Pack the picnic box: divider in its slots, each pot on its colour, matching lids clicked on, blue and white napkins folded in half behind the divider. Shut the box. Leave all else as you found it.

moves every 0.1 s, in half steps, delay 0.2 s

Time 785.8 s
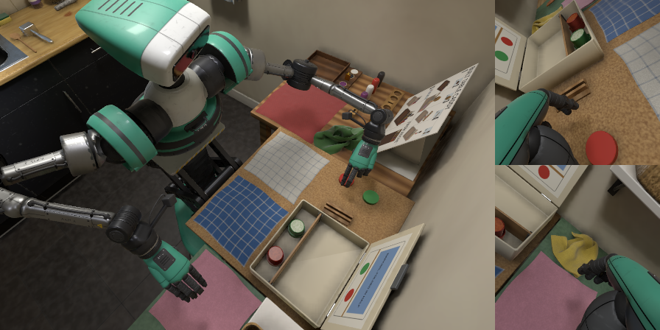C557 R447679290500600500576500435096t515488623i521606624m504606625r487607622l472604602e346615322 L579712379500600501550499586096t515510624i523396625m507396626r490460566l479461559e539668461

L501552502t500487501i500511501m500510500
L501564502t500487500i500511500m500511499
L501554502t500490500i500509500m500511500
L499540502t500490500i500509500m500512500
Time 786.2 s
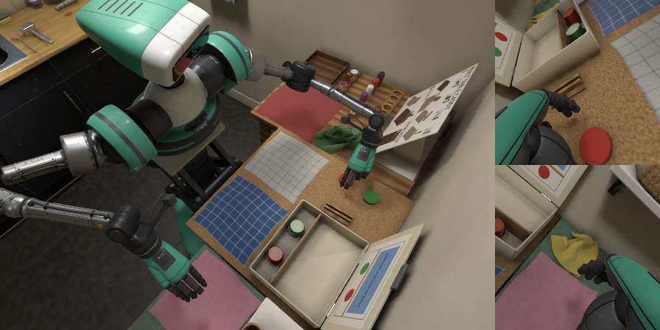C557 R447679290500600500576500435096t515488623i521606624m504606625r487607622l472604602e346615322 L579720380500600501550499586078t515499625i523406626m507404625r490460566l479461559e538670460

L498526501t500487500i500510500m500512500
L500512500t500488500i500509500m500512500
Lt500490500i500509500m500512500
L501504502t500491500i500511500m500512500
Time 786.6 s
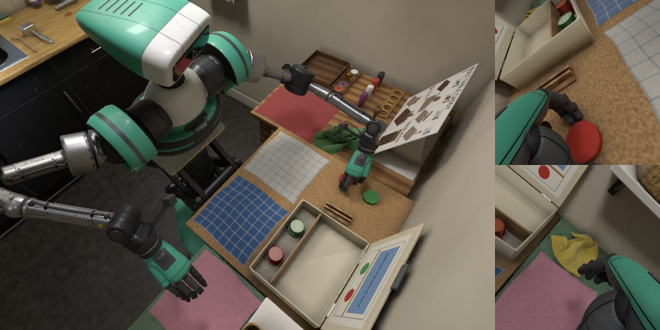C557 R447679290500600500576500435096t515488623i521606624m504606625r487607622l472604602e346615322 L579726380500600500550500586052t515485625i523417626m507418625r490460566l479461559e538672459

Lt500502500i500500499m500501500
Lt500490498i500502499m499504498r500500499l500500499
L501502504t502477495i499507499m499509497r500500497l501500497
L501490502t502469492i499513498m499514496
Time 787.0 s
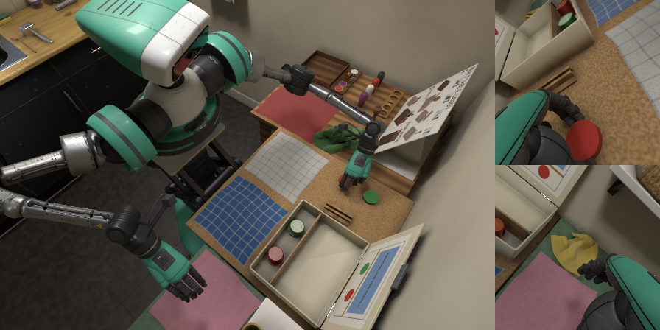C557 R447679290500600500576500435096t515488623i521606624m504606625r487607622l472604602e346615322 L579726379500600500550500586051t515485625i524420625m507419625r490460566l478461559e537672459

L501470502t502472493m500515497r500500497
L502440499t502471492i499517497m500518496r500500497l501499498
L499418498l500500498
L488414487i498515498r500500497l500500498
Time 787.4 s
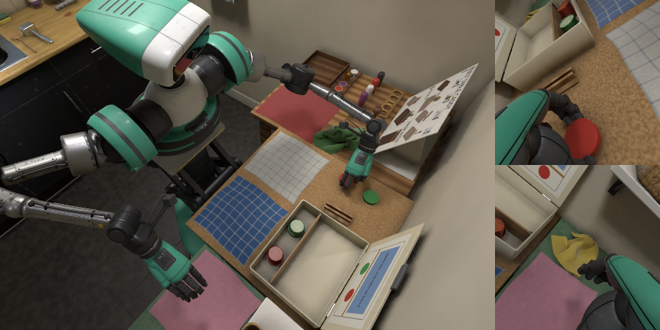C557 R448679290500600500576500435096t515488623i521606624m504606625r487607622l472604602e346615322 L579720380500600501550499586047t516482624i524420625m506420625r490460562l479461556e538671460

L471428473500502500500r500500497l500500498e508478500
L451454452500504500500e507490488
L433476434499504502500r500499498l500499498e503504476
L421492421499506502500e500514465
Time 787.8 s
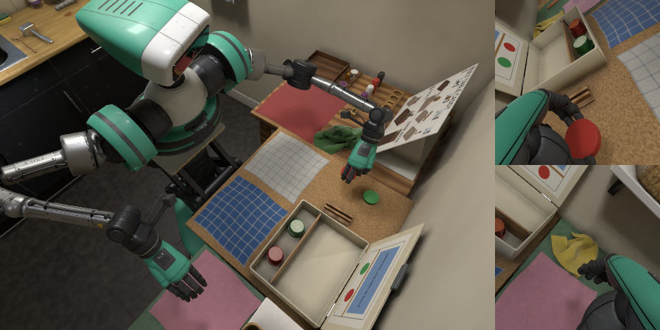C557 R447679290500600500576500435096t515488623i521606624m504606625r487607622l472604602e346615322 L574706375501600500551499586047t516482624i523421625m506420625r490460559l479460553e540667460

L418496418500506500500
L415496416500506500500r499499498l500499499
L415498416500506500500
L415496416498506501500
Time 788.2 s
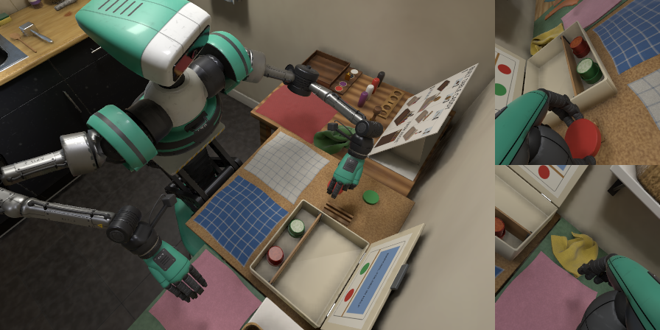C557 R447679290500600500576500435096t515488623i521606624m504606625r487607622l472604602e346615322 L557705358500600501555499584047t516482624i523421625m506420625r490459557l479459552e540670451

L416498418498506501500t501470492r500498499
L416496418498506501500
L416496418500506500500
L417496416500506500500e485498427
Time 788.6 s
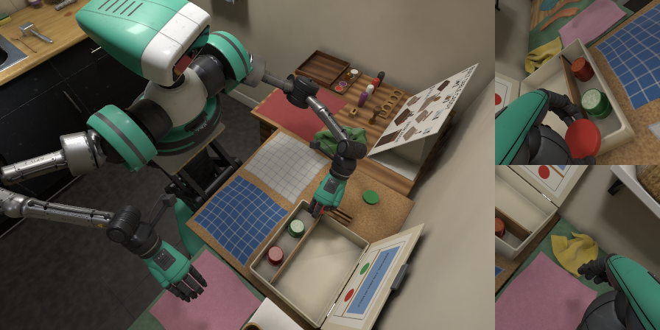C557 R447679290500600500576500435096t515488623i521606624m504606625r487607622l472604602e346615321 L540704341500600500558500581047t515482624i523421625m506420625r490457556l478459551e538672438

L417498416498506501500e481496426
L416498418498506501500
L416496418
L418496418498504499500
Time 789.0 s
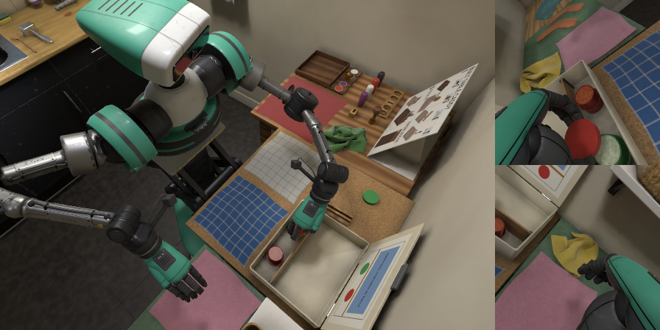C557 R447679290500600500576500435096t515488623i521606624m504606625r487607622l472604602e346615322 L522704323500600501562500578047t515482624i523421625m506420625r490457556l478459551e534672422

L421498423498506499500
L451498452
L480498483
hold
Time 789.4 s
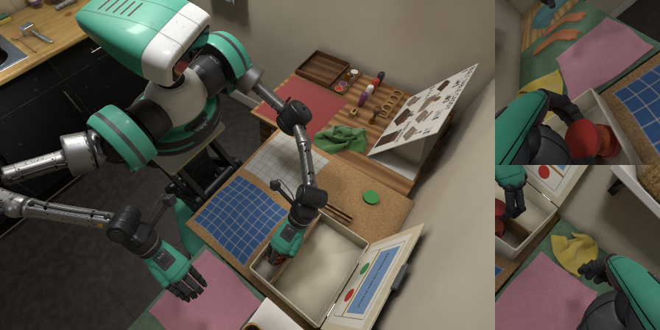C557 R447679290500600500576500435096t515488623i521606624m504606625r487607622l472604602e346615322 L507703308500600500565500576047t515482624i523421625m506420625r490457556l478459551e526670407

hold
hold
hold
L501518502
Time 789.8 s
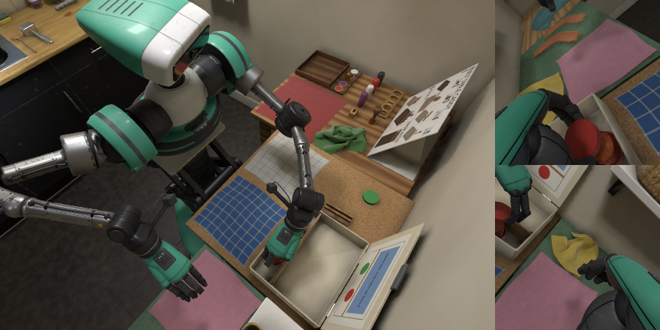C557 R447679290500600500576500435096t515488623i521606624m504606625r487607622l472604602e346615322 L507703308500600500564500577047t515482624i523421625m506420625r490457556l478459551e526670407

L502534506
L500542508501500498500
L500538508
L499530504
